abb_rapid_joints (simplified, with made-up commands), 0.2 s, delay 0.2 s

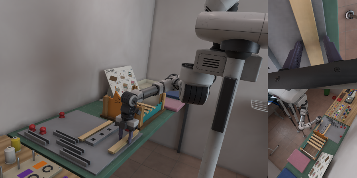R joints 68 83 -109 141 -109 84 165, 529 18 789, 0 0 -100, -100 -1 0, 44. Torso joints 636. Base. Camera 100 805 1318, 44 -85 -27, -87 -48 10
MoveAbsJ [67.8,83.5,-108.7,140.9,-108.9,83.7,164.7], v10, fine, tool0;
g_MoveTo 44.4;
Set_torso [636.1];
Set_base [0.0,0.0,0.0];

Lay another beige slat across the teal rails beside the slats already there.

MoveAbsJ [67.8,83.3,-109.3,140.7,-109.5,83.5,164.6], v20, fine, tool0;
g_MoveTo 4.4;
Set_base [0.1,0.0,0.0];
